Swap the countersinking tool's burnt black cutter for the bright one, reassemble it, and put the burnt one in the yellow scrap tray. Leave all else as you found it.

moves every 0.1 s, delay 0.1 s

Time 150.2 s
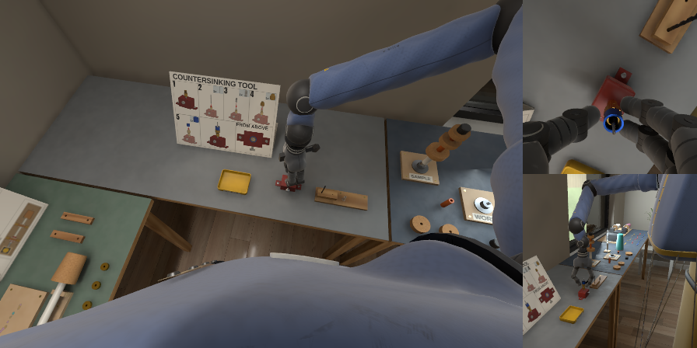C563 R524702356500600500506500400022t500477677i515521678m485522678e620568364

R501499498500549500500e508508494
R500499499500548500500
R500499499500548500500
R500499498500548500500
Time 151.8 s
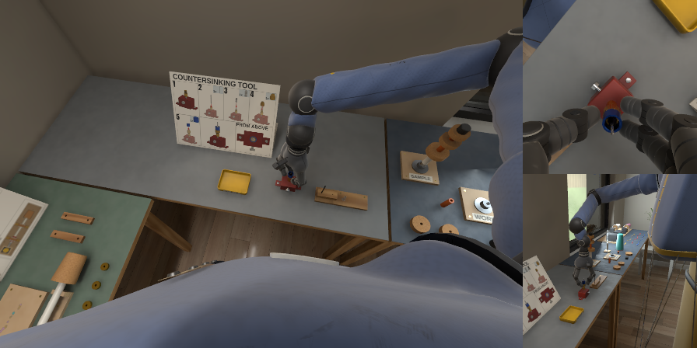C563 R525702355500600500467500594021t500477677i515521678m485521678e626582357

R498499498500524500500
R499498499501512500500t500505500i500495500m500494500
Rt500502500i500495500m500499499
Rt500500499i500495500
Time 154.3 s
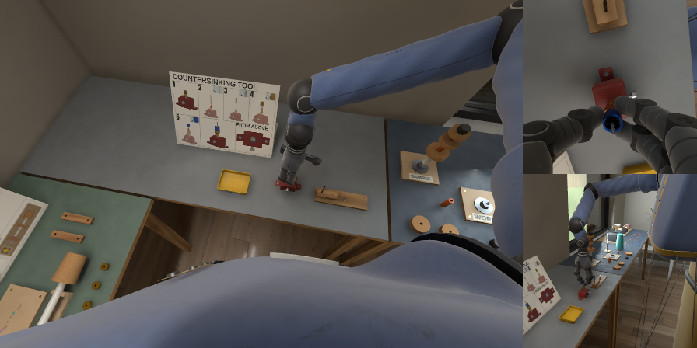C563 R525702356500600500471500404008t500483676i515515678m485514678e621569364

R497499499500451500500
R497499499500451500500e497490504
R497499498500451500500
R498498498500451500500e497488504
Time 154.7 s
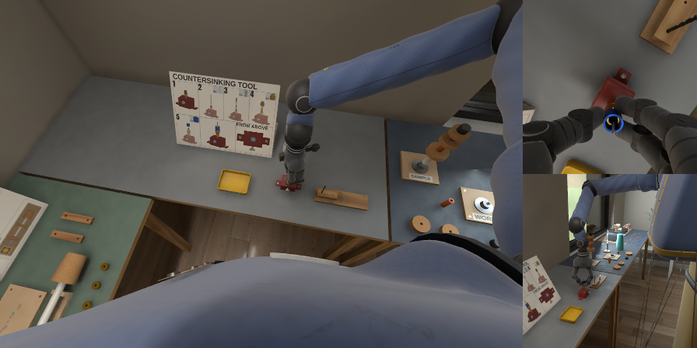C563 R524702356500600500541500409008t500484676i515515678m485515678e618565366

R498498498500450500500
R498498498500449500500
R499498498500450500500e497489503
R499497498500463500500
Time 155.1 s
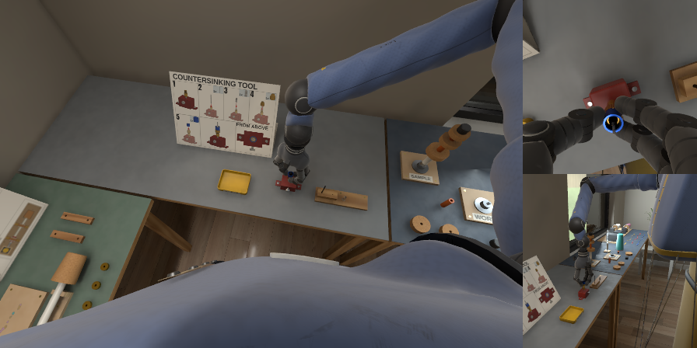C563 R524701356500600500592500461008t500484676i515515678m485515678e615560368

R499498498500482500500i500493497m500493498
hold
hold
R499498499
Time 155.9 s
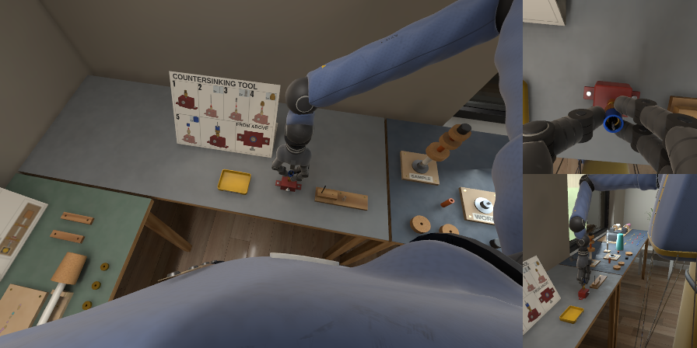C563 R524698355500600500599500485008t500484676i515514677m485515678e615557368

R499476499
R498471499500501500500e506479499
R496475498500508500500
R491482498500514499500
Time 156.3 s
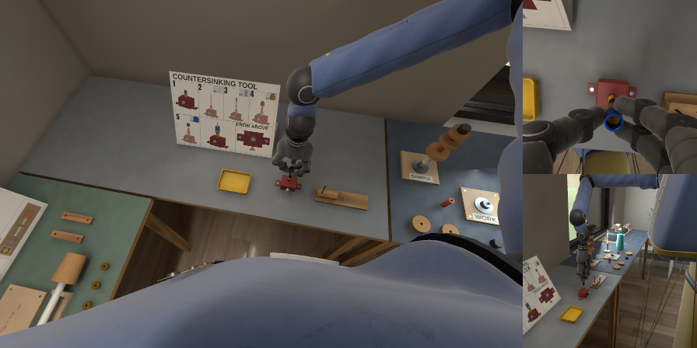C563 R523688355500600501599500483008t500484676i515514677m485515678e616550368

R482488497499518499500
R473491498500519500500
R469495497500519500500
R469498496500518500500e474504511
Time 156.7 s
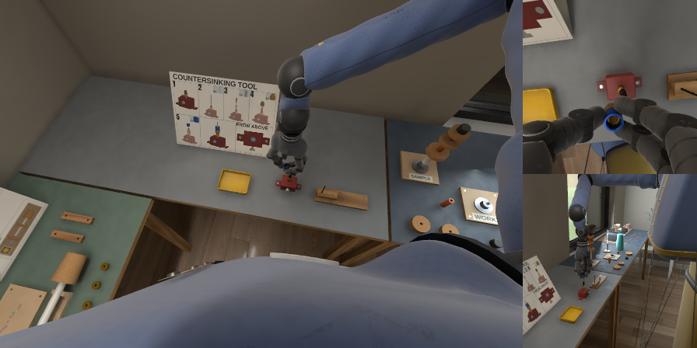C563 R515684355500600500591500458008t500484676i515514677m485515678e608550372

R474502497500518500500
R480505498500519500500
R485508498500519500500
R486512497500518500500
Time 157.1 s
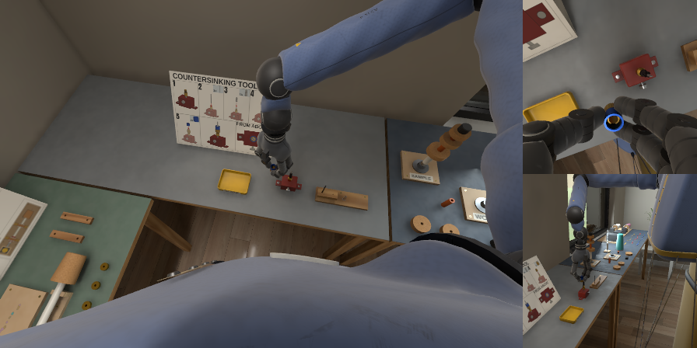C563 R506685354500600500576500434008t500484676i515514677m485515678e599553375

R488517497500518500500
R489520498501519500500
R491524498501519500500
R492527499501519500500e495524498
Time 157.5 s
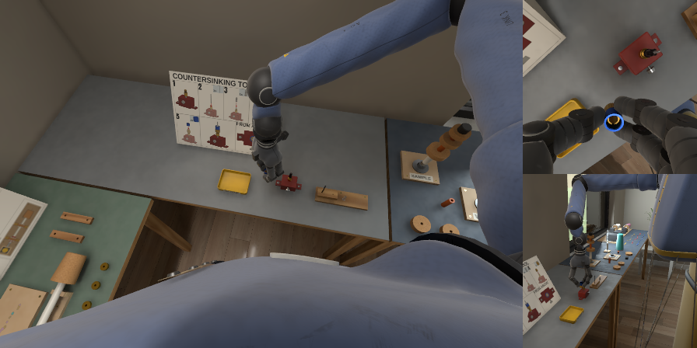C563 R501693354500600500555500416008t500484676i515514677m485515678e594563376

R494531498500518501500e497525496
R495534499500518501500
R498534499501517500500
R498531499501514500500
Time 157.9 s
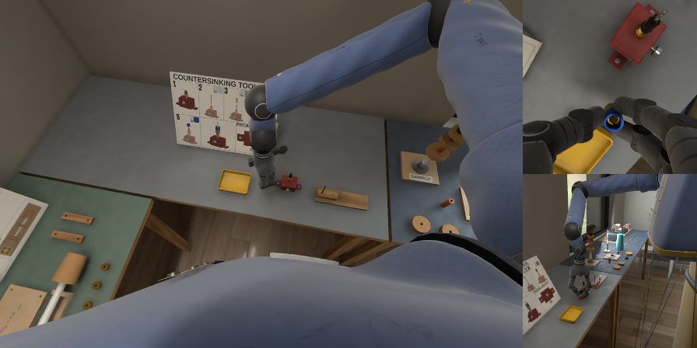C563 R499708354500600499530499405008t500484676i515514677m485515678e592575374

R499524498501508500500
R500517499501504500500
R499508499
hold
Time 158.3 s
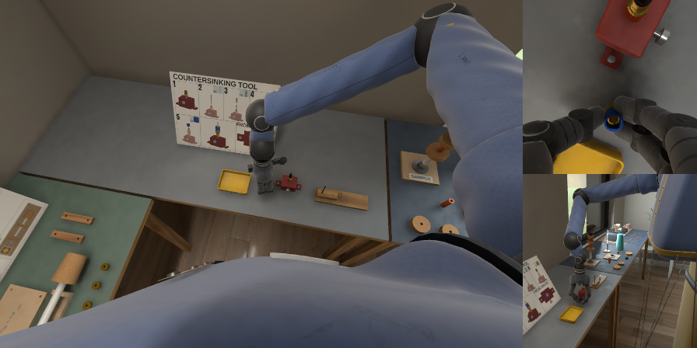C563 R499718354500600500519500402008t500484676i515514677m485515678e592582373

hold
hold
R499500499
R499501498
R499502498
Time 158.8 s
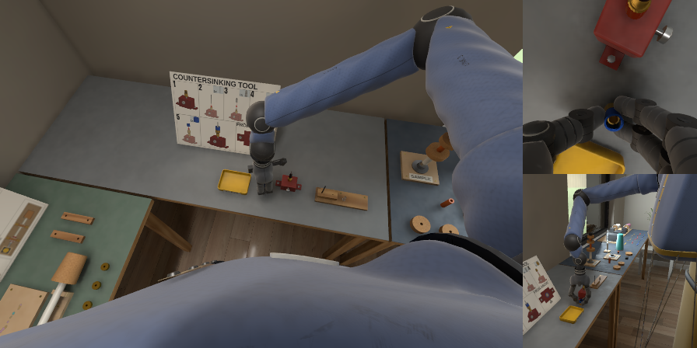C563 R499718354500600500519500402008t500484676i515514677m485515678e592582372

R499502499t500506498i500495498m500495498
R499501499t500502499i500498499m500498499
Rt500499500i500501500m500501500
Rt500498500i500503500m500502500
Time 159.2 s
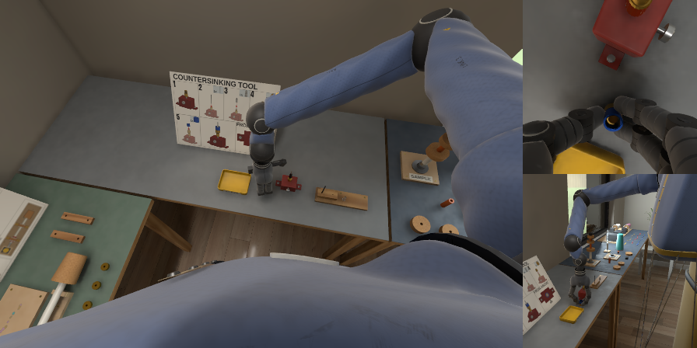C563 R499719353500600500519500402009t500483676i515514677m485515678e592583372

Rt500497500i500504500m500504500
Rt500496499i500505500m500505500
Rt500493500i500508501m500509500
Rt500495500i500508501
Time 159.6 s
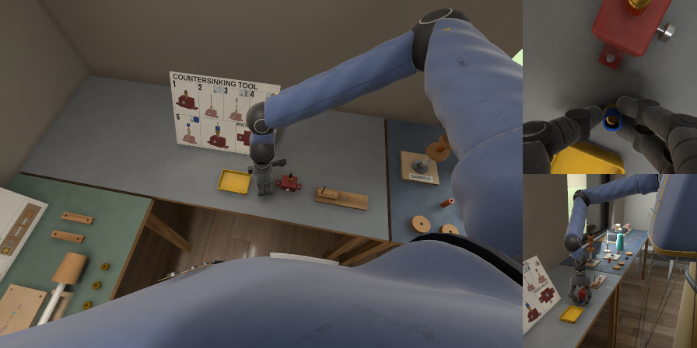C563 R499720353500600500519500402017t500479676i515518677m485519678e591583372

Ri500505501m500504500
Ri500502500
hold
hold
R500491499
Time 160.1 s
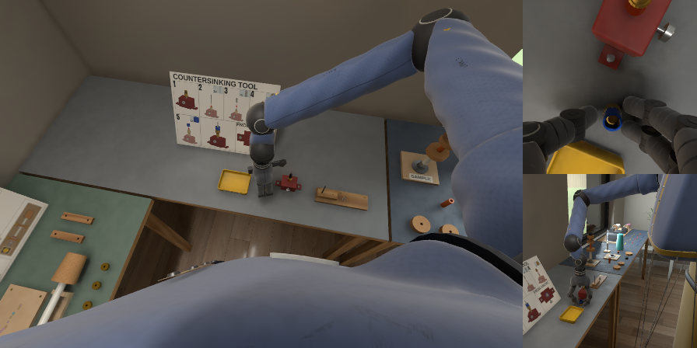C563 R499720353500600500519500402027t500475676i515524678m485525678e592583372

R500481499
R499472500500503501500
R499468499499507501500t500503500i500497500m500496500e510481502
R500470500499512502500t500501500i500499500m500499500e514482500
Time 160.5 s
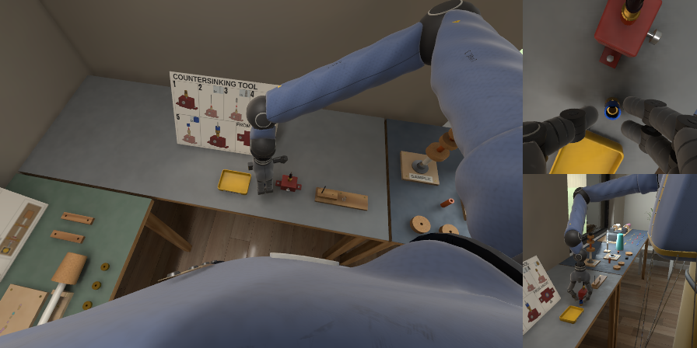C563 R499709353499600500514500401026t500476676i515524678m485524678e594576373

R500474500499516503500t500504499i500497499m500497499
R501477501500519503500t500499500i500501500m500500501
R502479500500519503500t500503500i500498500m500498500
R502480500499519504500t500501501i500499501
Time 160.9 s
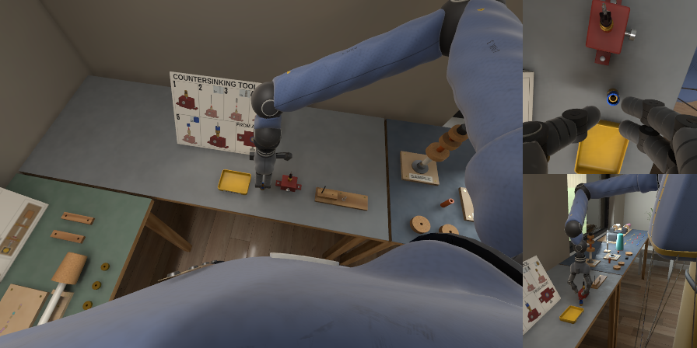C563 R499700354494600501488500401022t500477676i515522677m485522678e602572372

R503481500499519504500t500501500i500499500
R504482500499519503500t500505499i500496499m500495499
R504484500500518503500t500501500i500499500m500499500e520492494
R505485501500518503500t500504499i500497499m500497499e520493493
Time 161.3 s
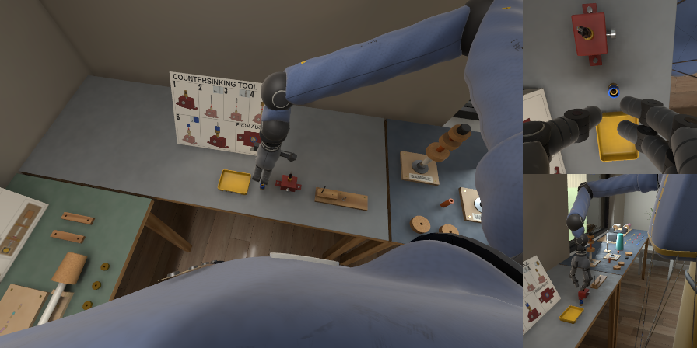C563 R501692355489599502461498408015t500481676i515520677m485519677e610570369

R505486501500519503500t500497501i500500501m500501501
R506487501499519504500
R506488500499519504500i500501501m500502501
R508490500500519503500
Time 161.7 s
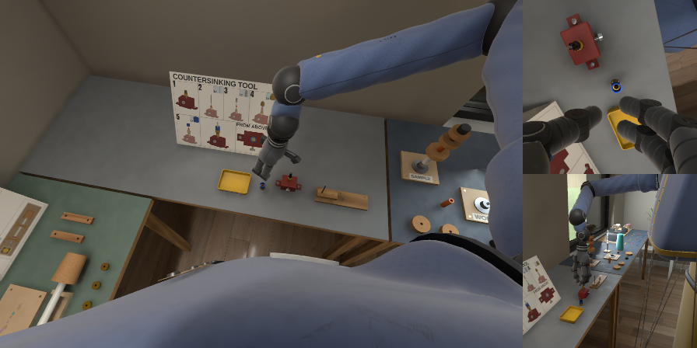C563 R504687355485599505437494422018t500479676i515520678m485520678e618569365

R507491499500518503500
R508492500500518504500
R509494500500519504500e522500487
R511495499500519503500e519500488
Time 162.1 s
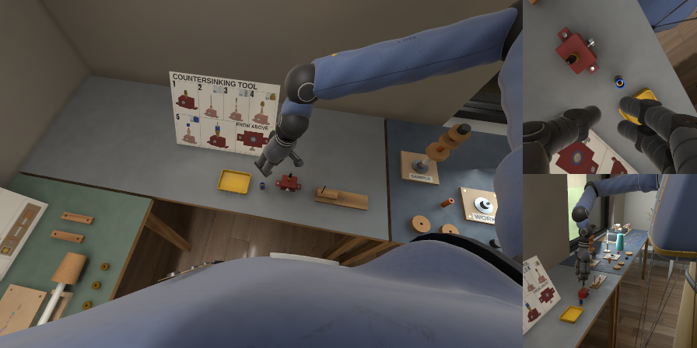C563 R508684356482598509419490443019t500479677i515520678m485520678e626569361

R511496500500518503500e520501487
R513497500499518503500e523502485
R515499499499519504500e525503482
R518500499500519504500
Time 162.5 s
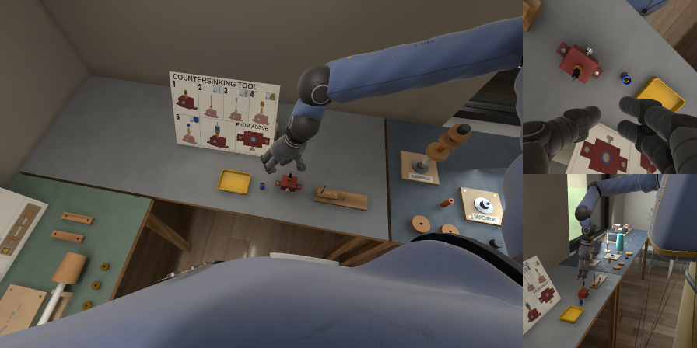C563 R514683356480597514407486467019t500479677i515520678m485520678e634569356

R519501500500519503500
R518502500500519503500
R515503500500519503500
R512505499500518504500
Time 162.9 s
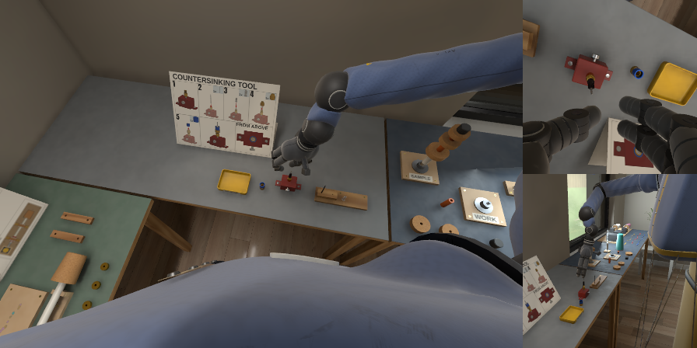C563 R521684357480596519402481494019t500478677i515520678m485520678e642571349

R510506499500518504500e517505484
R508507498500518503500
R505509498500517503500
R502515498500512502500
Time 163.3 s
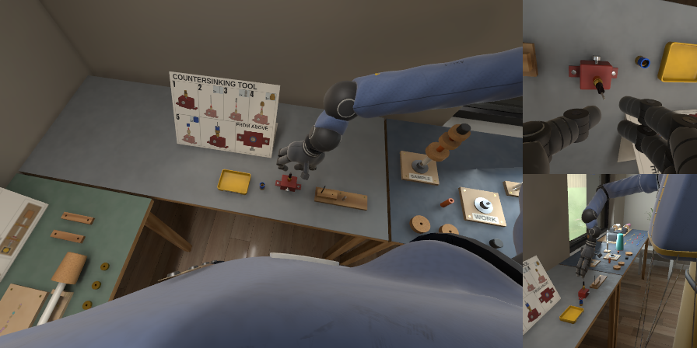C563 R525688357481595524405476520019t500478677i515520678m485520678e646574345

R500521499500507501500
R499521499
R499517499
R499509499
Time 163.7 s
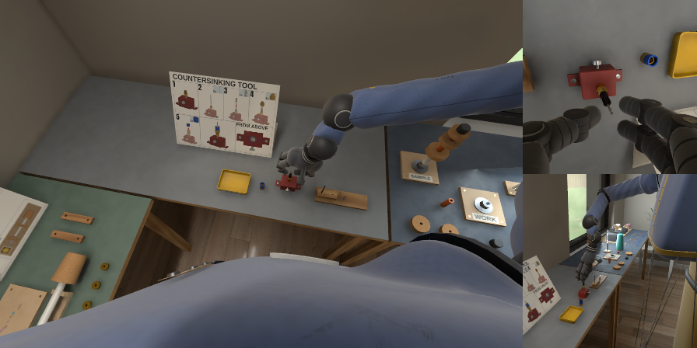C563 R525697357481595525407475526019t500478677i515520678m485520678e646581343

hold
hold
hold
hold
R499501498t500501500i500499500m500498500
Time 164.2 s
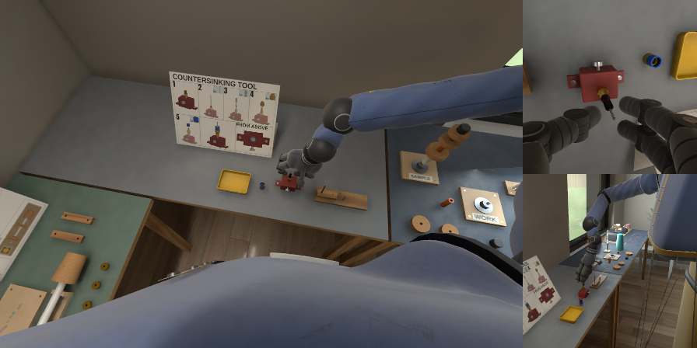C563 R525697357481595525407475526019t500478677i515520678m485520678e646581343

R498503499t500505499i500496499m500496499
R498503499t500501500i500499500m500498500
Rt500504499i500496499m500496499
Rt500501500i500499500m500499500
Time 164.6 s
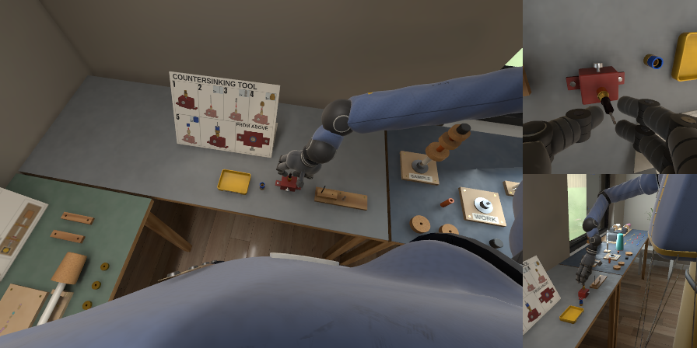C563 R525699357481595525407475526012t500482676i515517678m485516678e646582342

Rt500505499i500496499m500496499
Rt500502501i500497501m500497501
Rt500503501i500497501m500496501
Rt500503501i500496501m500496501
Rt500505500i500495500m500494500
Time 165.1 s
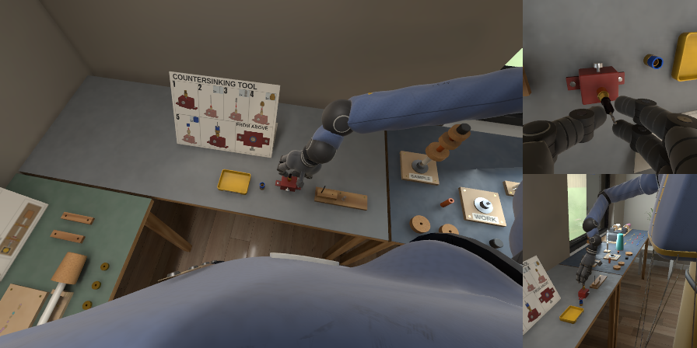C563 R525699357481595525407475526006t500485677i515514678m485513679e646582342

Rt500505500i500494500m500494500
Rt500502499i500498499m500498499
Rt500503498i500496498m500498498
hold
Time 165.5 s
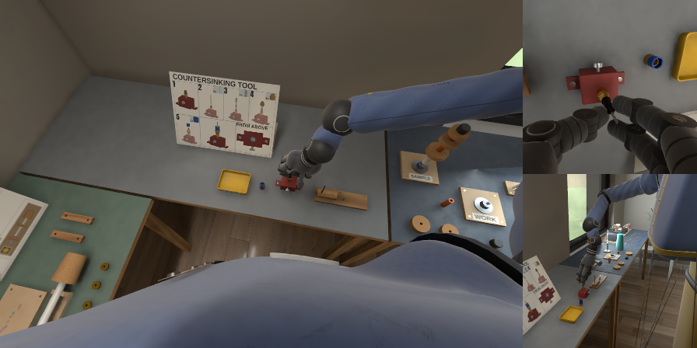C563 R525699357481595525407475526000t500487677i515512679m485508678e646582342

Rt500505498i500494498m500498499
hold
hold
R499497499
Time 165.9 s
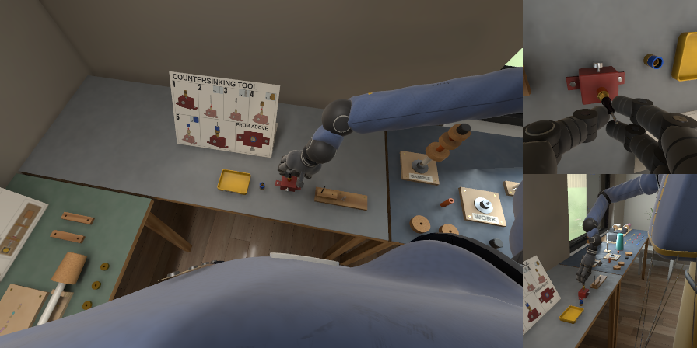C563 R525699357481595525407475526000t500488676i515512679m485506677e646582342

R499493499e503493500
R500488498
R499483498
R499479498
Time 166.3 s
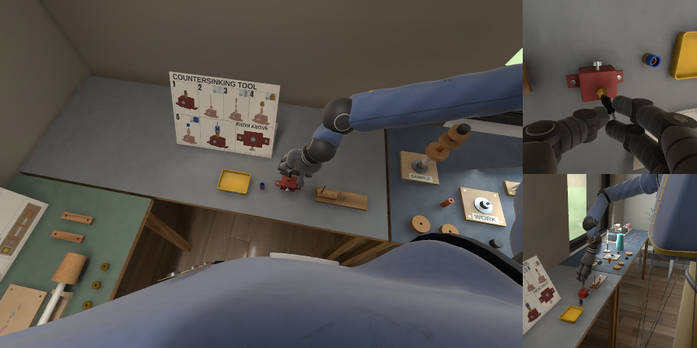C563 R525696357481595525407475526000t500488676i515512679m485506677e646579343

R499477500
R500476498
R503473489e506483499
R509473478500501499500e511483496
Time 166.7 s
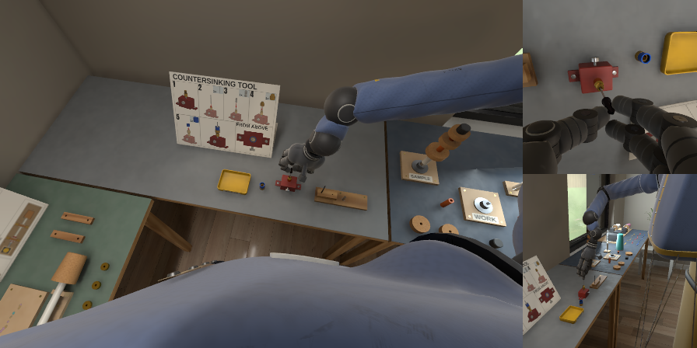C563 R526686356481595525407474526000t500488676i515512679m485506677e647573344

R516484465500502499500e516493487
R520501457500502500500e523504476
R518522461500502500500e523519471
R513540471e520530469
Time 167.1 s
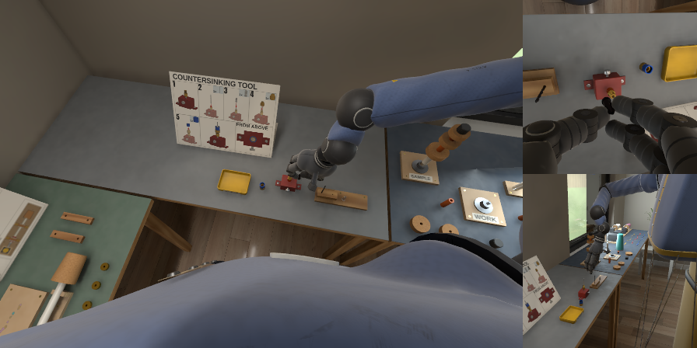C563 R533683342481595526407474528000t500488676i515512679m485506677e654575337

R508550482500501499500e515534471
R504552489500502500500e513531472
R501548494
R501541497
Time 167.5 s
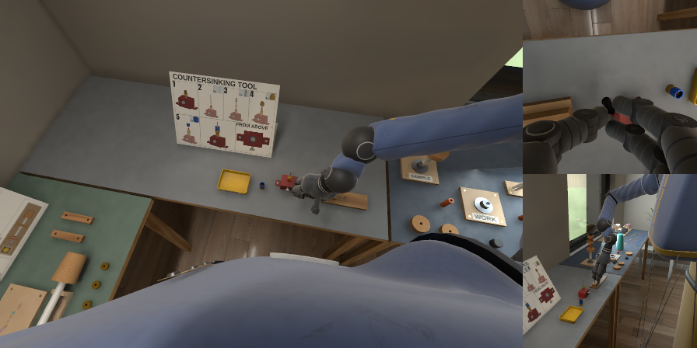C563 R536704335483595526408475530000t500488676i515512679m485506677e656589329

R500529498
R499519499
R499509500
hold
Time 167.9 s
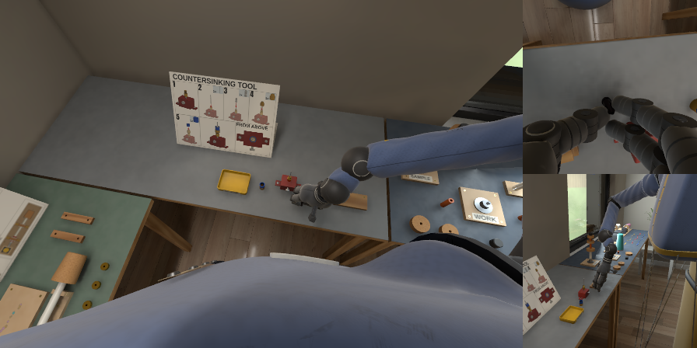C563 R536716335483595526408475530000t500488676i515512679m485506677e657594325

hold
hold
hold
hold
R498498500
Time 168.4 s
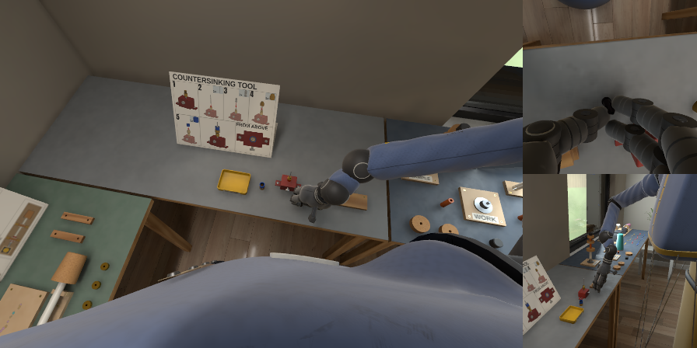C563 R536716335482595526408475530000t500488676i515512679m485506677e658594324

hold
hold
R499499499
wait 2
R500501499500500501500
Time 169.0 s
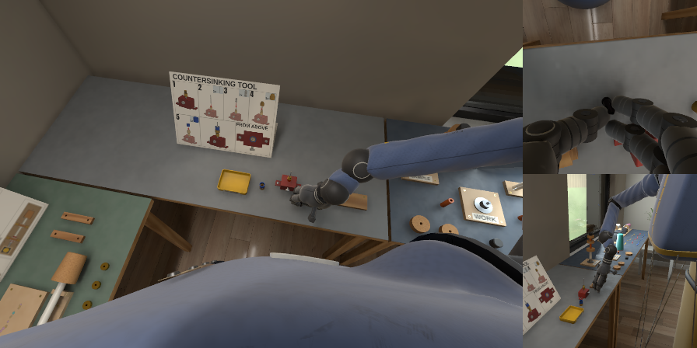C563 R536716335482595526408474530000t500488676i515512679m485506677e657594324

R501502499500500503500
R501503499500500504500
R501502499500500503500
R499502499
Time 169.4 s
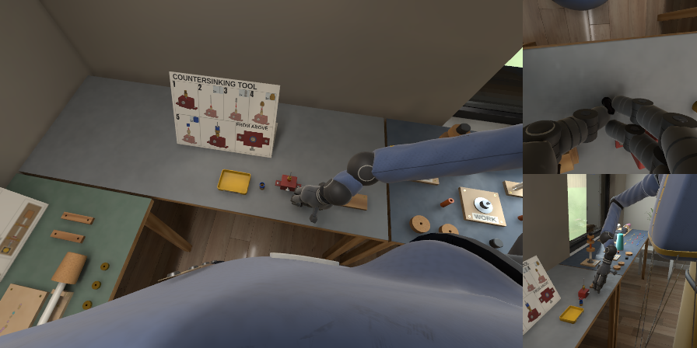C563 R537718335478594526409471530000t500488676i515512679m485506677e661594320

R499502499t500503499i500495498
Rt500501500i500498499
Rt500499500i500501500m500501500
R499499499t500498500i500502500m500503500
